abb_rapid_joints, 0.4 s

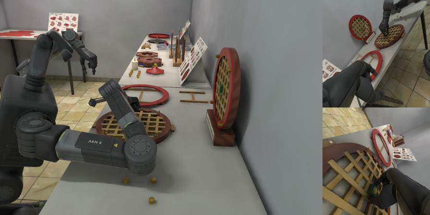R joints 105 39 -64 132 62 -84 21, 496 -59 42, 38 -15 -91, 49 87 6, 17, tips 15 23 125, 15 66 126, 7 45 63, -10 43 56, -22 41 52. L joints 123 94 -66 102 127 -92 -37, 415 417 134, 7 -8 -99, -54 83 -11, 31, tips 15 -16 125, 15 -79 125, 6 -43 74, -10 -40 66, -22 -39 59. Torso joints 70. Base. Camera 152 -955 547, 43 80 -42, 89 -46 4
T_ROB_R: MoveAbsJ [105.3,38.6,-64.3,131.5,62.4,-83.7,20.8], vmax, fine, tool0;
T_ROB_R: g_MoveTo 16.8;
T_ROB_R: Set_thumb [14.9,23.4,124.6];
T_ROB_R: Set_index [15.2,65.7,125.6];
T_ROB_R: Set_middle [6.5,44.8,62.6];
T_ROB_R: Set_ring [-10.5,43.2,55.8];
T_ROB_R: Set_little [-22.2,41.1,52.5];
T_ROB_L: MoveAbsJ [122.8,93.6,-65.8,101.7,126.7,-91.5,-37.3], vmax, fine, tool0;
T_ROB_L: g_MoveTo 30.6;
T_ROB_L: Set_thumb [15.1,-15.6,124.5];
T_ROB_L: Set_index [15.1,-79.0,125.4];
T_ROB_L: Set_middle [5.9,-43.3,74.4];
T_ROB_L: Set_ring [-10.1,-40.4,65.9];
T_ROB_L: Set_little [-21.7,-38.9,59.5];
Set_torso [70.2];
Set_base [0.0,0.0,0.0];

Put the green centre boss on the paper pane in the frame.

T_ROB_R: MoveAbsJ [106.5,38.1,-63.3,130.7,64.5,-84.3,20.4], vmax, fine, tool0;
T_ROB_R: g_MoveTo 30.2;
T_ROB_R: Set_thumb [14.9,13.7,124.6];
T_ROB_R: Set_index [15.2,78.0,125.6];
T_ROB_R: Set_middle [6.5,43.8,68.1];
T_ROB_R: Set_ring [-10.5,41.7,59.3];
T_ROB_R: Set_little [-21.3,40.0,56.1];
T_ROB_L: MoveAbsJ [118.1,79.3,-66.9,103.9,129.5,-93.4,-47.2], vmax, fine, tool0;
T_ROB_L: g_MoveTo 32.3;
T_ROB_L: Set_thumb [15.3,-14.4,124.5];
T_ROB_L: Set_index [15.1,-79.9,125.3];
T_ROB_L: Set_middle [6.0,-43.4,74.7];
T_ROB_L: Set_ring [-10.1,-40.4,65.8];
T_ROB_L: Set_little [-21.0,-39.1,58.6];
